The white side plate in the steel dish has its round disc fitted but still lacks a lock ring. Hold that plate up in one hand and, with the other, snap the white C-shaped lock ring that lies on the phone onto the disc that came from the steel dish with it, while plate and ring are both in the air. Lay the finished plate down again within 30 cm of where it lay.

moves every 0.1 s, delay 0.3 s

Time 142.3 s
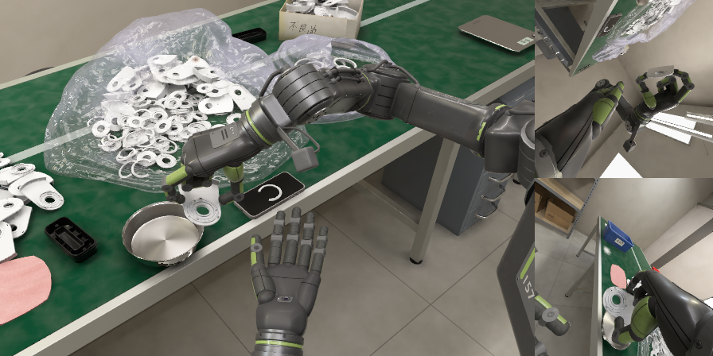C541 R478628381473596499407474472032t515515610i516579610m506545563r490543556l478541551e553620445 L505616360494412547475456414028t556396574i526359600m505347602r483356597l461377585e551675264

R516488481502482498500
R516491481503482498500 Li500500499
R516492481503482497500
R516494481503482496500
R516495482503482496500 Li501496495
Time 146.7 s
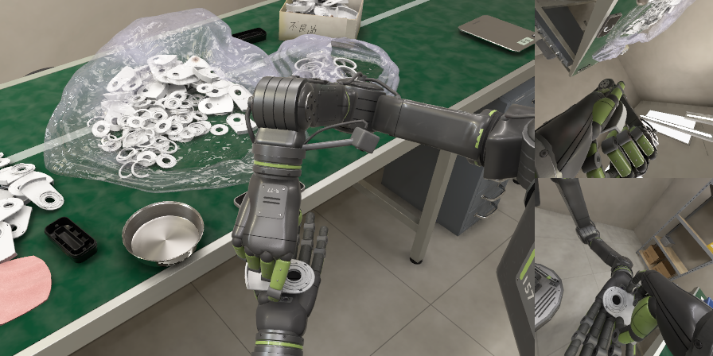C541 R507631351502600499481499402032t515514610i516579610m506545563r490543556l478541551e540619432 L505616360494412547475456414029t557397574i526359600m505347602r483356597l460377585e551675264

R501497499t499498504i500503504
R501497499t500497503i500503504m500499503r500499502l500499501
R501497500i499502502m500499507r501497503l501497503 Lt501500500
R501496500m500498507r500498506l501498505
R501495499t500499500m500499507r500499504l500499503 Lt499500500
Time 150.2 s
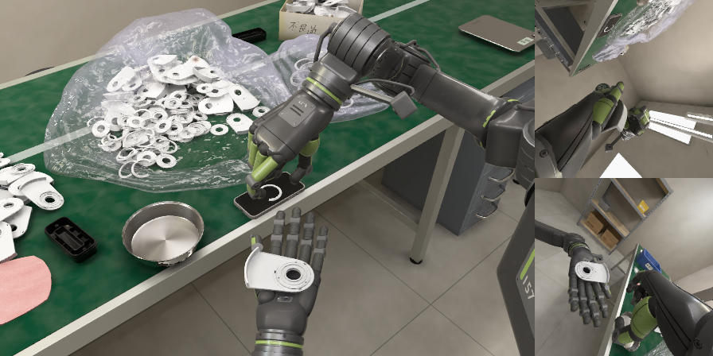C541 R505618379480598497424482437032t515515609i515580610m506543574r490540565l479539559e562614453 L505616360494412547475456414028t555396575i526359600m505347602r483356597l460377585e551675264

R500507525498519503500
R500508525499519502500
R500509524499518501500
R500511524498518501500
R500512525498519500500
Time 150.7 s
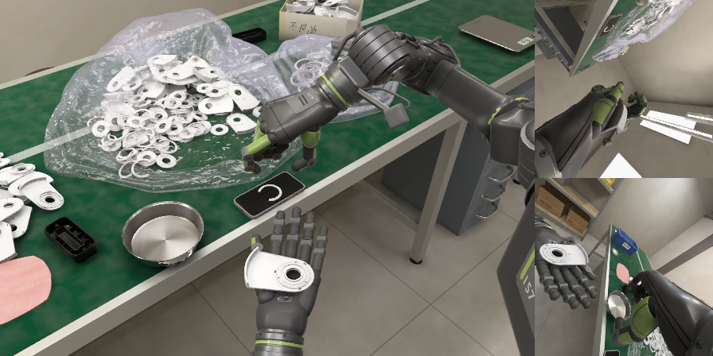C541 R505622393474596500409475467033t515514609i515580610m506543574r490540566l478539560e575614459 L505616360494412547475456414028t555396575i526359600m505347602r483356597l460377585e551675264

R500513525498519499500
R499514525497519499500
R499515525497519499500
R499516525498518498500e508499502
R499517524498518497500
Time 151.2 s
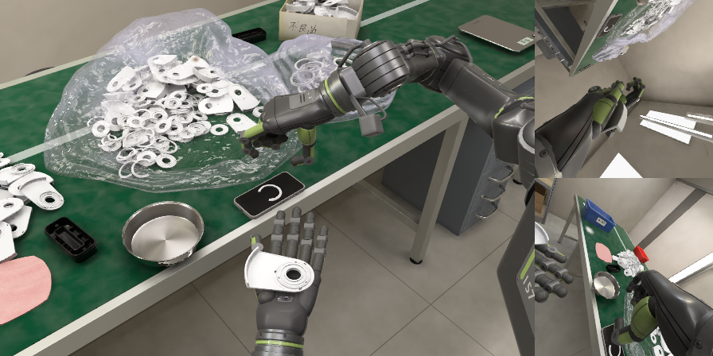C541 R504629407475597505403475501033t515514609i515580610m506543574r490540566l478539560e583615461 L505616360494412547475456414028t555396575i526359600m505347602r483356597l460377585e551675264

R499518523497518497500
R499519523497518497500
R499519525497519497500
R499520524497519496500
R499521524497518496500
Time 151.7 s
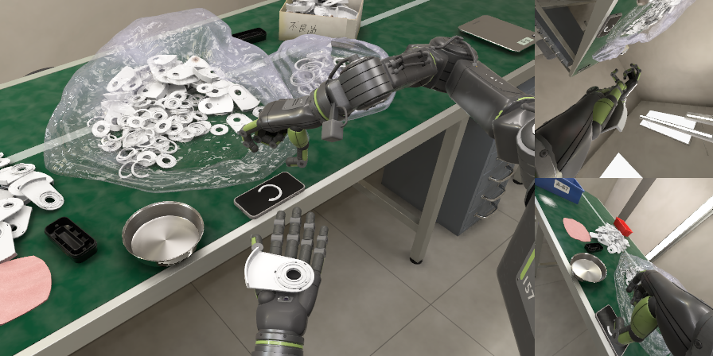C541 R503639421482598507408480535033t515514609i515580610m506543574r490540566l478539560e586615462 L505616360494412547475456414028t555396575i526359600m505347602r483356597l460377585e551675264

R499523524497518496500
R499526524496518496500
R499528523496516496500
R500529517497512496500
R500527510498507496500
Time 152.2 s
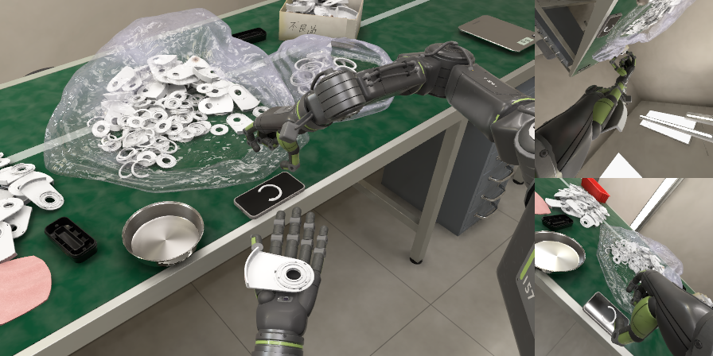C541 R503650433490599506422489562033t515514609i515580610m506543574r490540566l478539560e586618462 L505616360494412547475456414028t555396575i526359600m505347602r483356597l460377585e551675264

R500522504499503497500
R500518501499501498500
R501514499
R501510499499500499500
R500504499500500499500
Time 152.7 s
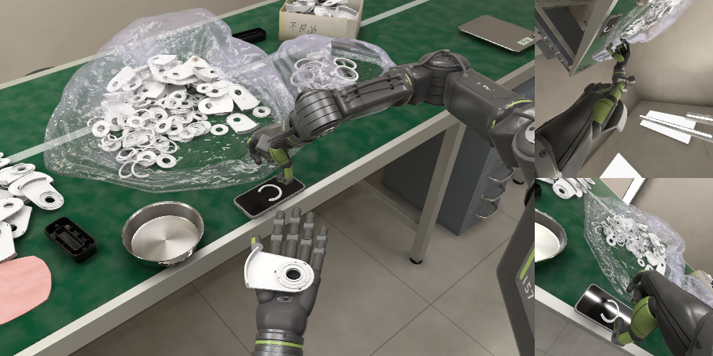C541 R502665441498600501435498576033t515514609i515580610m506543574r490540566l478539560e585622461 L505616360494412547475456414028t555396575i526359600m505347602r483356597l460377585e551675264

hold
hold
hold
R501504498
R501509498500501500500
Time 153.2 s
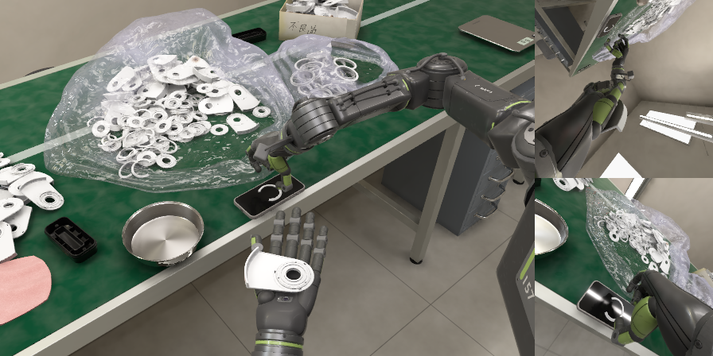C541 R502670441500600500435500576033t515514609i515580610m506543574r490540566l478539560e585624461 L505616360494412547475456414028t555396575i526359600m505347602r483356597l460377585e551675264

R501512498
R501511498
R500509498500500501500
R500507499e500499500
hold
hold
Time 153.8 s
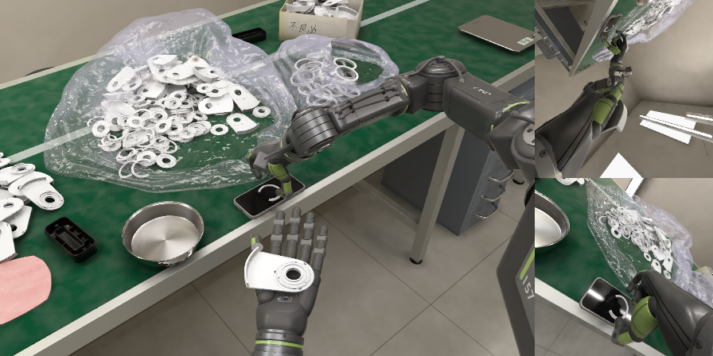C541 R502675441501600500436500577033t515514609i515580610m506543574r490540566l478539560e585625460 L505616360494412547475456414028t555396575i526359600m505347602r483356597l460377585e551675264

R501499499
hold
hold
R501500499
R501502500
R501503500
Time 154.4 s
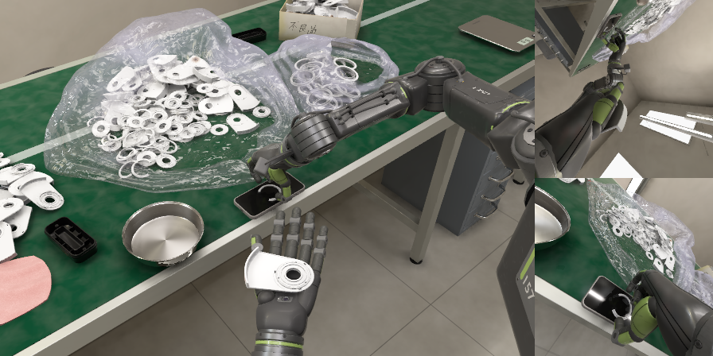C541 R502677441500600500436500577033t515514609i515580610m506543574r490540566l478539560e585625460 L505616360494412547475456414028t555396575i526359600m505347602r483356597l460377585e551675264

R501503499
R501503499
R500503499
R500503499
R501498499
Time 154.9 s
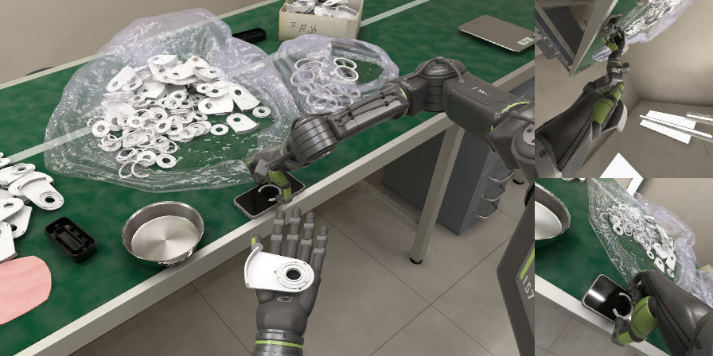C541 R502678441500600500436500577033t515514609i515580610m506543574r490540566l478539560e585625460 L505616360494412547475456414028t555396575i526359600m505347602r483356597l460377585e551675264

R501498499
hold
hold
hold
hold
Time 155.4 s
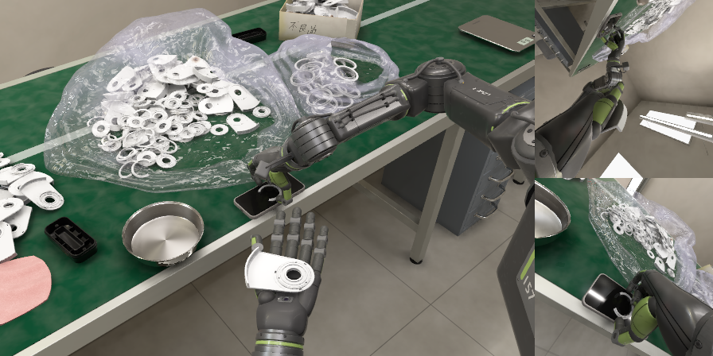C541 R502679441500600500436500577033t515514609i515580610m506543574r490540566l478539560e585626460 L505616360494412547475456414028t555396575i526359600m505347602r483356597l460377585e551675264

R500500499
R500501499
hold
R501501498
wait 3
Rt501505498i501495498
hold
hold
Rt500501499i500500499
Rt500503499i500497499m500500498r500500498l500500498
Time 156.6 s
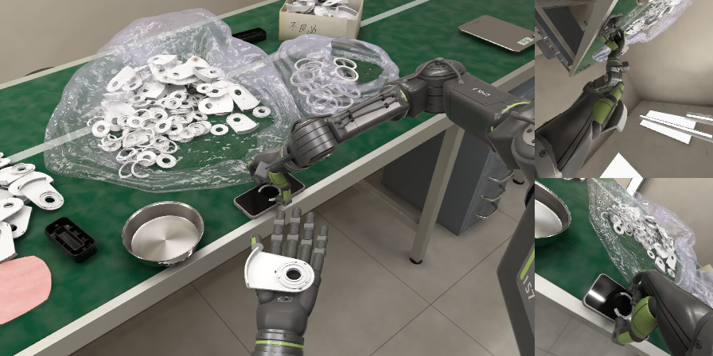C541 R502679441499600500436499577032t515515608i515579609m506543574r490540566l478539560e585626460 L505616360494412547475456414028t555396575i526359600m505347602r483356597l460377585e551675264

Rt500505499i501495498m500500497r500500497l501500497
Rm500500497
Rt500506499i501494499m500500497r500500497l501501497
Rm500500497r500500497
Rm500500497l500500498
Rm500500497r500500497l500500498
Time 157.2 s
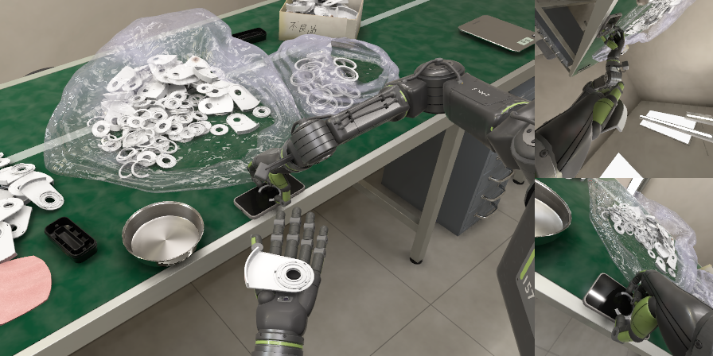C541 R502680440500600500436500577027t516518607i516577607m506543572r490540564l479539557e585626460 L505616360494412547475456414028t555396575i526359600m505347602r483356597l460377585e551675264

hold
R500498500m500500497r500501497l500501498
R500496500
R501494499m500500497r500501498l500501498
R501493499
